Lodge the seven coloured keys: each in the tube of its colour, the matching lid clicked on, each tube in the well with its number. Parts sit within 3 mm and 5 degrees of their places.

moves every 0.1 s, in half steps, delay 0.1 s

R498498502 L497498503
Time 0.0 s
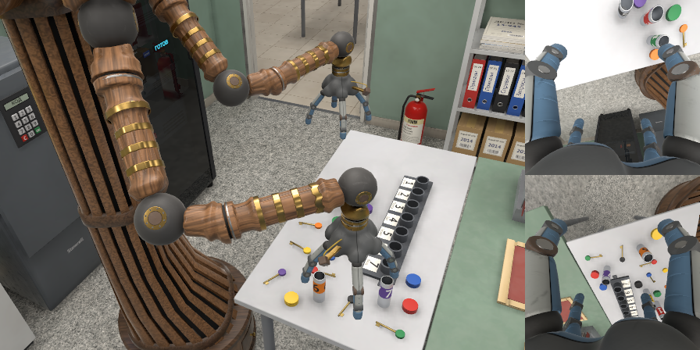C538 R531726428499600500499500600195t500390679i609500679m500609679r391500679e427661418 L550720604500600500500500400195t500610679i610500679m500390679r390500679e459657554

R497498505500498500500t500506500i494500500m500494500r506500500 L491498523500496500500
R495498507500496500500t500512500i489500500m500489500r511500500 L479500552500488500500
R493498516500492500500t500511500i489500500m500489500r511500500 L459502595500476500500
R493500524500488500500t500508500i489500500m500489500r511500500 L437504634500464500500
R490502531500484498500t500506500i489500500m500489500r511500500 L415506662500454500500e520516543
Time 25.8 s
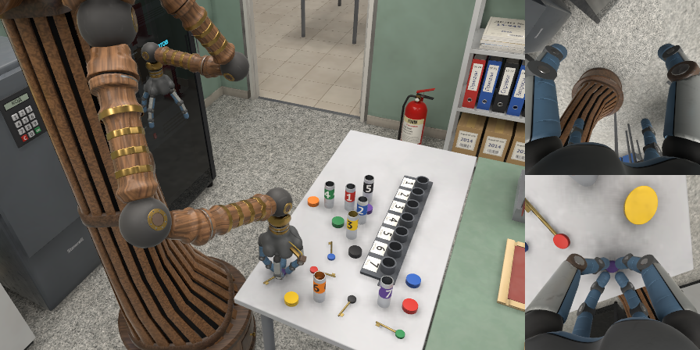C538 R489783483499600500402499521022t500479679i521500679m500521679r480500679e417667423 L369751693500600500538500593195t500610679i610500679m500390679r390500679e457678640

R498502500
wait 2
Rm500495500
hold
Ri499500500m500499500r501500500
Rt500511495i485500492m500487492r515500492
Rt500521488i471500482m500473482r529500482
Rt500527482i464500474m500464473r537500473
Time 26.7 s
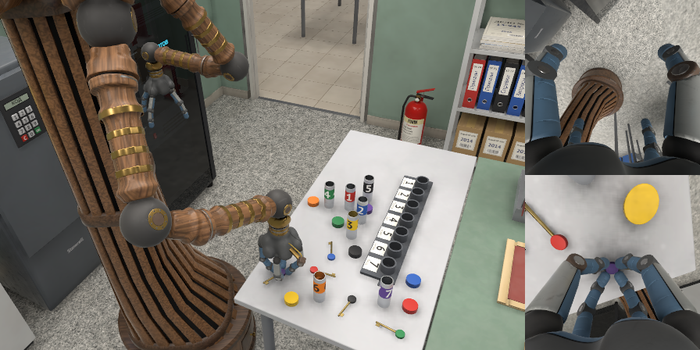C538 R489783483500600500402500521019t500480679i520500678m500518679r481500678e418668423 L369751693500600500538500593195t500610679i610500679m500390679r390500679e457678640

Rt500522485i469500478m500469477r531499478
Rt500514491i474501483m500476483r525500483
Ri474501482m500475482r526500482
Rt500515490i473501481m500474481r527500481
Rt500516489i472501480m500473480r528500480
R500492500t500517489i471501479m500472479r529500479
R500466498498500498500t500517488i470501478m500471478r530500478
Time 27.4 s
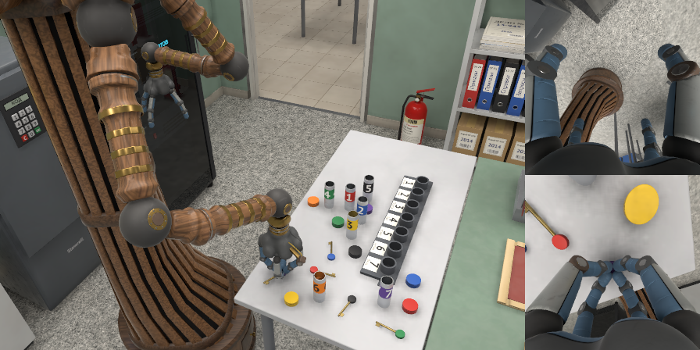C538 R489783483500600500402500521008t500486675i516499676m500514676r485500676e418667423 L369751693500600500538500593195t500610679i610500679m500390679r390500679e457678640

R505434497494506493500t500518487i469501477r531500477e490486484
R511414495487516486500t500519487i468501476m500470477r532500476e481492488
R519412492481526480500e482502500
R527422490476534473500e483514514
R536434486474538467500e488524527
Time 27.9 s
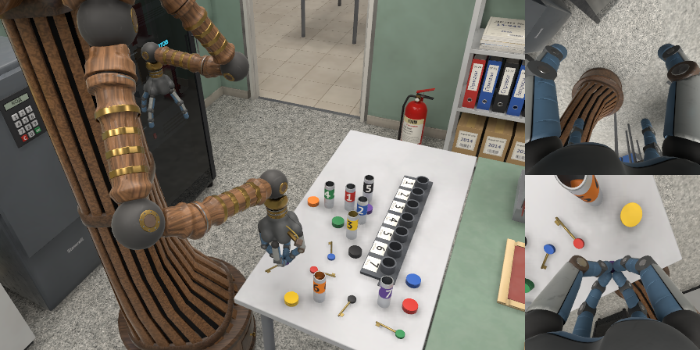C538 R493766482509599491406511531007t500486675i516499676m500513676r485500676e414665420 L369751693500600500538500593195t500610679i610500679m500390679r390500679e457678640

R544444484473538463500e493530534
R549454481475538460500e496532538
R553460480478538456500e499534541
R555464478480536453500e501532543
R556470477481532451500e504530544
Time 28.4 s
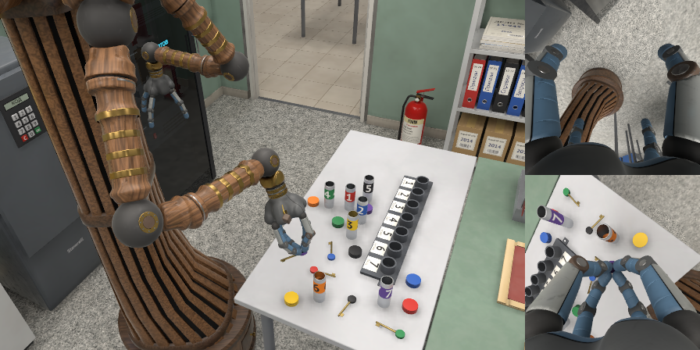C538 R506751476534586463432550554007t500486675i516499676m500513676r485500676e411673428 L369751693500600500538500593195t500610679i610500679m500390679r390500679e457678640

R560474475483530450500e506530546
R562480474485528448500
R562484474486526446500
R564486474488522443500
R564490474488520443500
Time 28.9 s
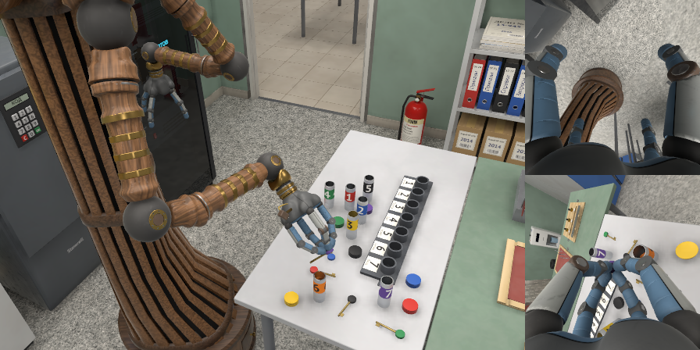C538 R524743469554559440479579558007t500486675i516499676m500513676r485500676e413680440 L369751693500600500538500593195t500610679i610500679m500390679r390500679e457678640

R566492473490516443500e519526557
R566494473492512442500
R567496469492510442500
R569500471492506446500
R567502471495502456500
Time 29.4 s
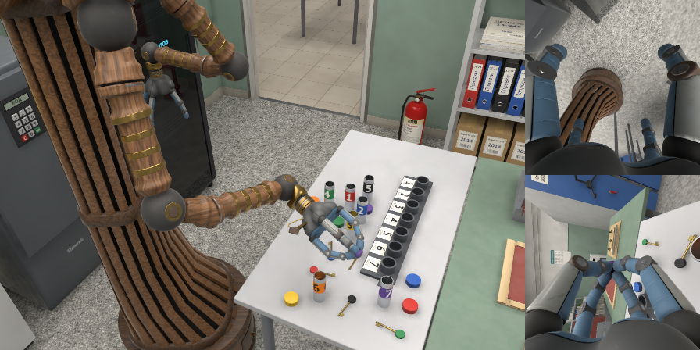C538 R543740460565521427532580550007t500486675i516499676m500513676r485500676e420687455 L369751693500600500538500593195t500610679i610500679m500390679r390500679e457678640

R564500474497500468500e544506550
R558500473498498480500e541502540
R537502482498498490500
R516500490499498496500
hold
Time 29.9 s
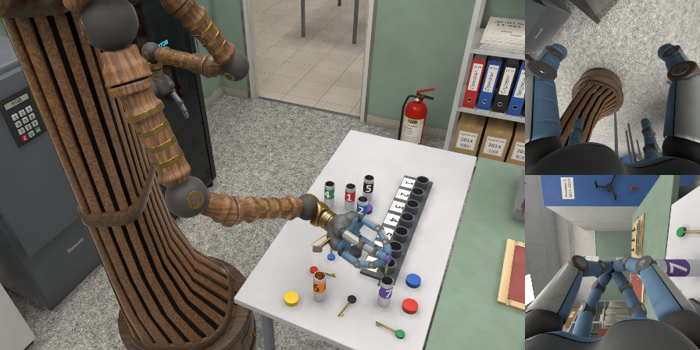C538 R560739454567500425553571547007t500486675i516499676m500513676r485500676e432687466 L369751694500600500538500593195t500610679i610500679m500390679r390500679e457678640

hold
hold
R501510504
R506522507
R503530505
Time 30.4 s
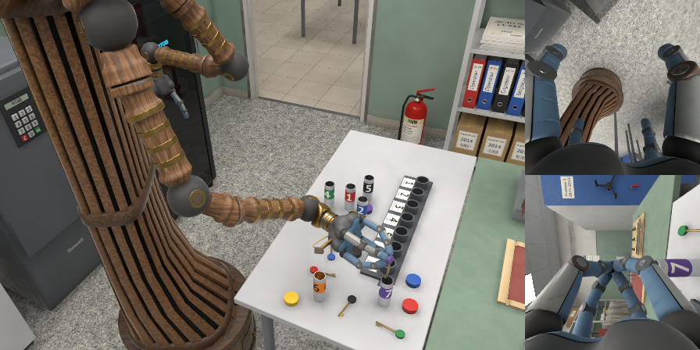C538 R561740454567500426553571547007t500486675i516499676m500513676r485500676e433687466 L369751693500600500538500593195t500610679i610500679m500390679r390500679e457678640

R498534500
R496538499
R495538497
R495534497
R495526497
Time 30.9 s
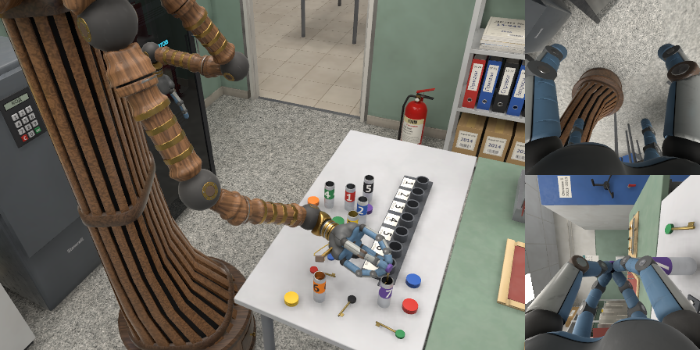C538 R561750454567499426553571547007t500486675i516499676m500513676r485500676e440686471 L369751693500600500538500593195t500610679i610500679m500390679r390500679e457678640

R495516497
R496508499
hold
R498500498
hold
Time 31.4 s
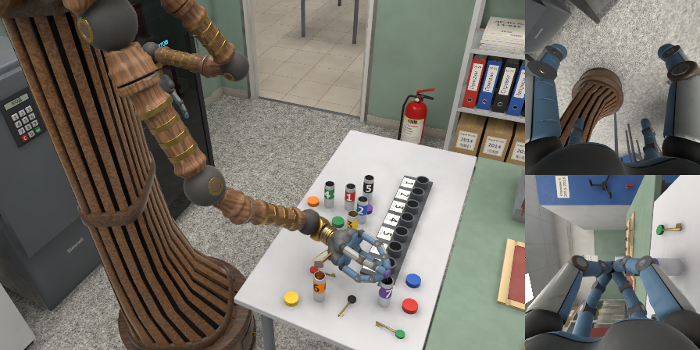C538 R561754454567500426553571547007t500486675i516499676m500513676r485500676e442686474 L369751693500600500538500593195t500610679i610500679m500390679r390500679e457678640

hold
Rr531500476
Rt500513492i476501484m500478484r523500484
Rt500501499i493501496m500495496r506500496
Rt500492503i506501502m500508502r493500502
Rt500490504i508501503m500510504r491501503
Ri509501504m500512505r490501504
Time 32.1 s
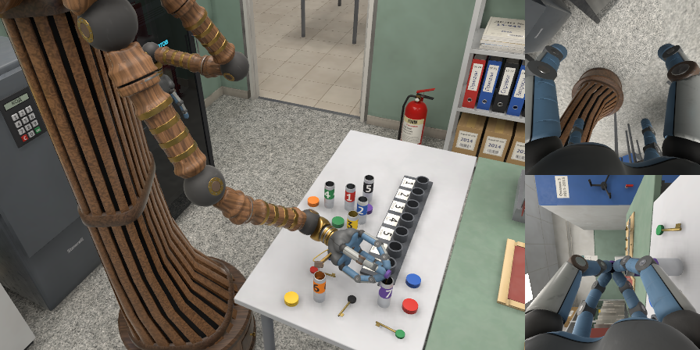C538 R561755454567500426552571547014t500483677i517500676m500516676r483499676e442686474 L369751693500600500538500593195t500610679i610500679m500390679r390500679e457678640

Rt500497501i504500502m500505502r495500502
Rr499500500
hold
hold
R497472503t500494500i506500500m500505500r495500500
R493448516502500502500t500489500i511500500m500511500r489500500
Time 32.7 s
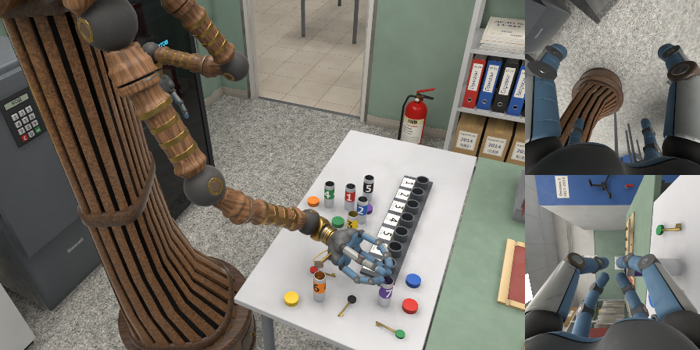C538 R561754454567500426552571547026t500477679i523500679m500523679r477500679e442686474 L369751693500600500538500593195t500610679i610500679m500390679r390500679e457678640

R478456550506500507500t500489500i511500500m500511500r489500500
R468476587507500515500
R463488604513498524500e457518526
R463492604517498531500e457516526
R464492600520496537500e462514531
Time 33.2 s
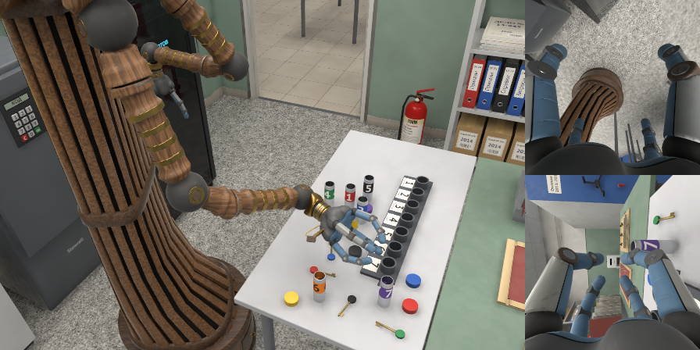C538 R555747471567514427544573553050t500465679i534500679m500534679r466500678e429690474 L368751693500600500538500593195t500610679i610500679m500390679r390500679e457678640

R466494597523496538500e471512535
R469494591525494538500
R467494591525494538500
R468494589522492536500
R468496589522492536500
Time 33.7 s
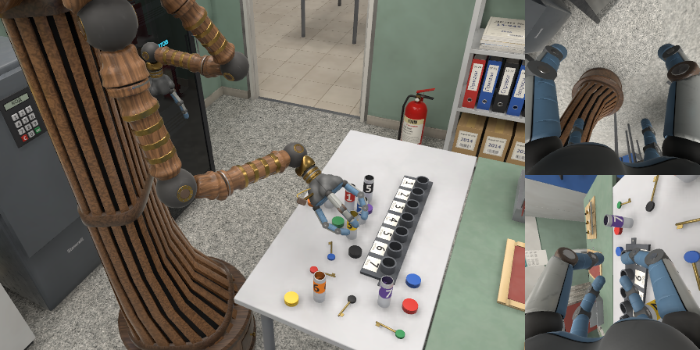C538 R546747498558551436514570570050t500465679i535500679m500535679r465500678e421693484 L369751694500600500538500593195t500610679i610500679m500390679r390500679e457678640

R468496589524492536500
R469496591526490535500
R471496590528490535500
R471494590528488535500
R471494590528488535500
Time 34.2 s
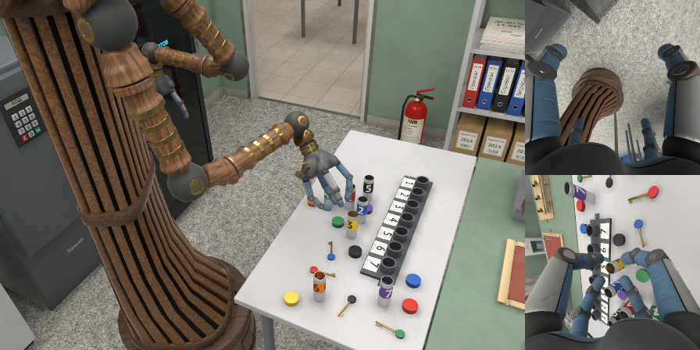C538 R537747524540580456486553584050t500465679i535500679m500535679r465500678e430692487 L369751694500600500538500593195t500610679i610500679m500390679r390500679e457678640

R469496591530488534500
R471500590532488534500
R470506588532486534500
R472524586529486530500
R473546582528490525500
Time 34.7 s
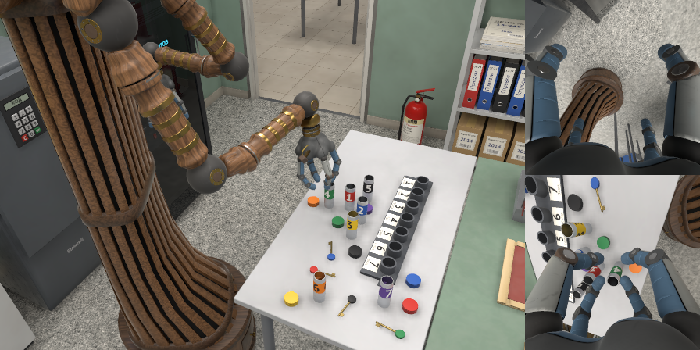C538 R528748551515598484462521590050t500465679i535500679m500535679r465500678e443687489 L369751694500600500538500593195t500610679i610500679m500390679r390500679e457678640

R480572560522494518500
R487590534515496511500
R494582511
R498562500
R501534494502502500500
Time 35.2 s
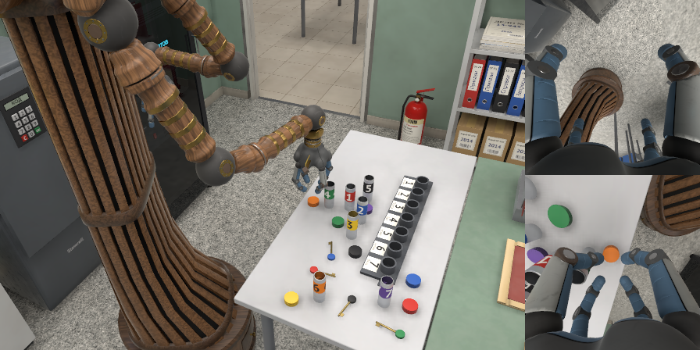C538 R523766566500600499454500589050t500465679i535500679m500535679r465500678e448685494 L369751694500600500538500593195t500610679i610500679m500390679r390500679e457678640

hold
R499500496
hold
R498502498
R500518498e510494500
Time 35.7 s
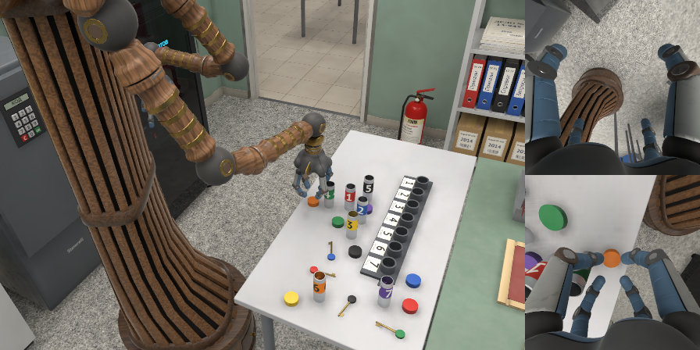C538 R523771566500600500455500589050t500465679i535500679m500535679r465500678e448686494 L369751694500600500538500593195t500610679i610500679m500390679r390500679e457678640

R502538498500498498500e513494503
R501546496e512494508
R500542498
R500530498
R498520498
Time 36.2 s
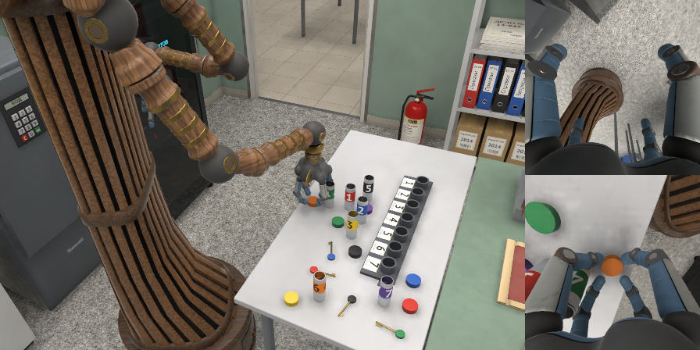C538 R523780566500600500454500589050t500465679i535500679m500535679r465500678e450684496 L369751694500600500538500593195t500610679i610500679m500390679r390500679e457678640

R497508497
hold
hold
hold
Rt500505500i495500500m500495500r504500500
Rt500510500r510500500
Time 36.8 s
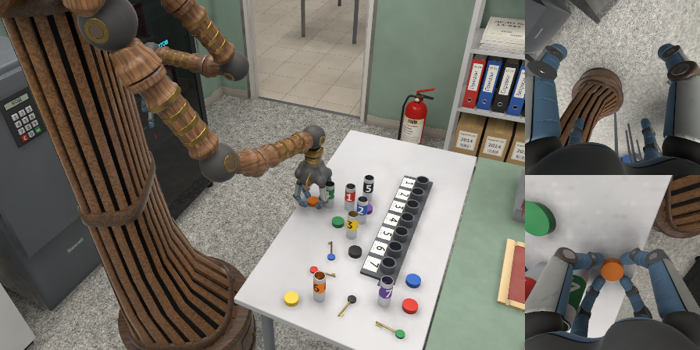C538 R523783566500600500454500589050t500465679i534500679m500535679r465500678e450684496 L369751694500600500538500593195t500610679i610500679m500390679r390500679e457678640

Rt500507500i495500500m500495500r506500500
Rt500502500i495500500m500498500r501500500
Rt500503498i494500497m500493497r505500497
Rt500508496i488500494m500487494r513499494
Rt500513494i482500491m500481491r519500491
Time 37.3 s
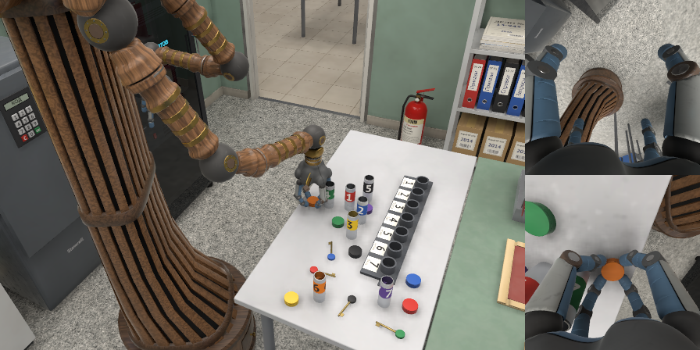C538 R523783566500600500454500589040t500471679i530500679m500531679r470500679e450684496 L369751694500600500538500593195t500610679i610500679m500390679r390500679e457678640

Rt500508496i489500495m500487494r513500494
Ri489500495
Rr512499495
hold
Rt500509496i487501494m499486494r514499494
R498486498t500511495i485501493m499485493r515499493
R498458498t500512495i483501492m499483492r517499492
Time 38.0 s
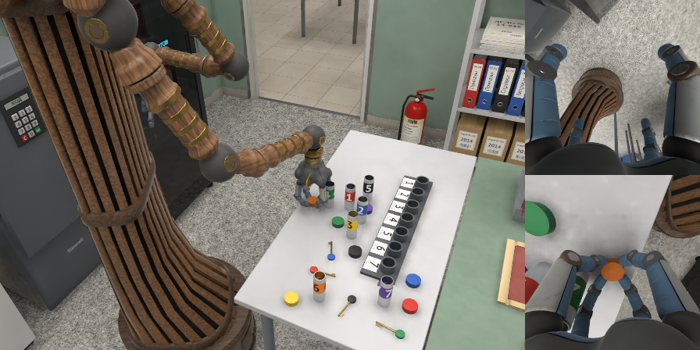C538 R523783566501600500454500589039t500472678i529500678m500530678r471500679e450684496 L369751694500600500538500593195t500610679i610500679m500390679r390500679e457678640

R500426498m500483492
R500398498
R498386482500498500500t500511494i484500492
R496390452500492502500
R495408421503486503500
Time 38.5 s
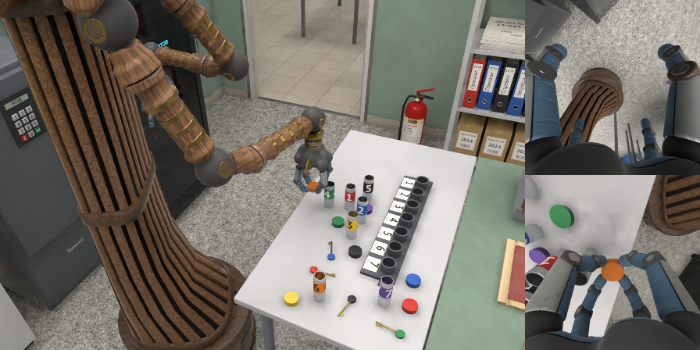C538 R523762565501600500454500589038t500472679i529500678m500530678r471500678e446686492 L369751694500600500538500593195t500610679i610500679m500390679r390500679e457678640

R494434399505480503500
R492458387507476505500
R492474381507474505500
R492482379507472503500
R491488375507470503500
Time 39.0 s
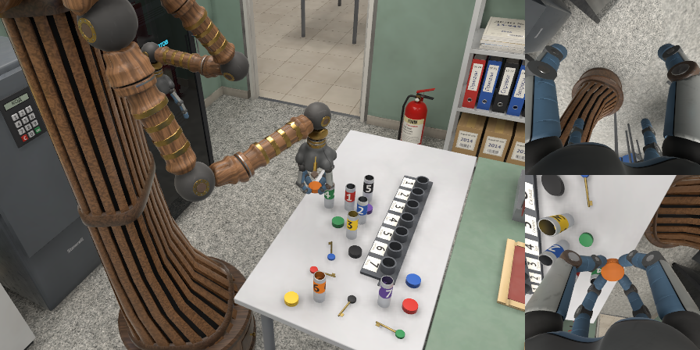C538 R522746538499600507438494578038t500472678i529500678m500530678r471500678e432691484 L369751693500600500538500593195t500610679i610500679m500390679r390500679e457678640

R492494371507470503500
R491498367509470502500
R491498365509470502500
R491500367508470500500
R493500364508470500500
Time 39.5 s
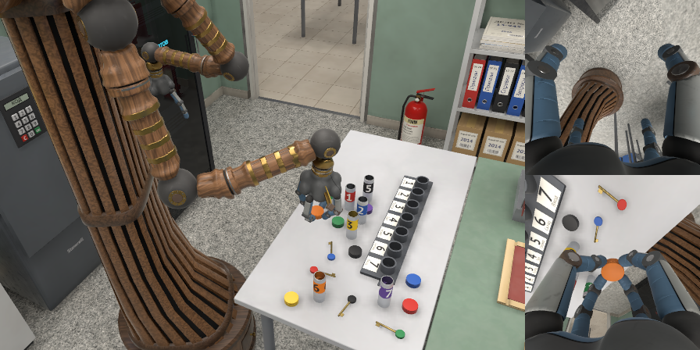C538 R520744504494599515419487557038t500472678i529500678m500530678r471500678e422693480 L369751694500600500538500593195t500610679i610500679m500390679r390500679e457678640

R491500367508470500500
R492500369508472498500e507484431
R492502377508478498500e503478411
R492506387506486499500e501470402
R494518417502492500500e499472418
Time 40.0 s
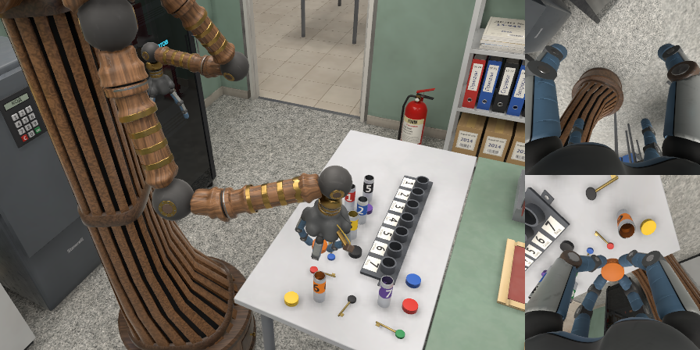C538 R518744469490597521407484532038t500472678i529500678m500530678r471500678e422689464 L369751693500600500538500593195t500610679i610500679m500390679r390500679e457678640

R496528452e498478445
R496520480500500500500
hold
hold
hold
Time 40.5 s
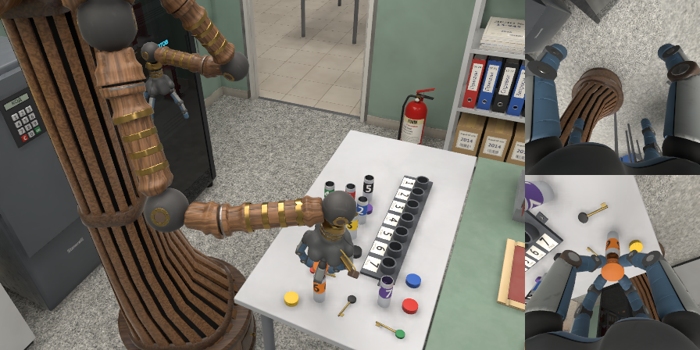C538 R517749456489597522406483529038t500472678i529500678m500530678r471500678e421685452 L369751693500600500538500593195t500610679i610500679m500390679r390500679e457678640

hold
hold
R500516498t500518491i475501487m499473486r527499485e503492485
R501532496t500525485i465501478m499463477r537499476e504488472
R501534496t500526485i464501477m499463476r538499475e505488474
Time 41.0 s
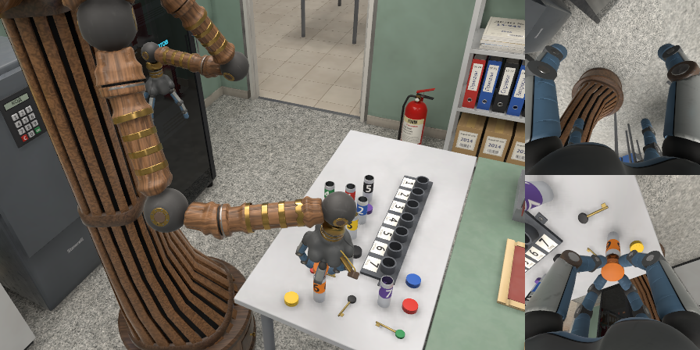C538 R518752456489597522406483529037t500472678i529500678m500529678r472500678e421684451 L369751693500600500538500593195t500610679i610500679m500390679r390500679e457678640

R500524498e502492483
R498514500r537499476e501492485
R496506501e501492485
R495500503e501492485
R495498505e499494486
